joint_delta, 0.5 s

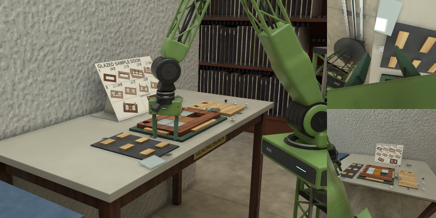R joints 4 26 130 -1 24 114, 627 -46 64, 0 -1 -100, 89 -46 0, 62. Torso joints 558. Base. Camera 1020 1178 497, -29 -92 -25, -95 30 0

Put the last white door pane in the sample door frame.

R470503478432515396531 B500500500
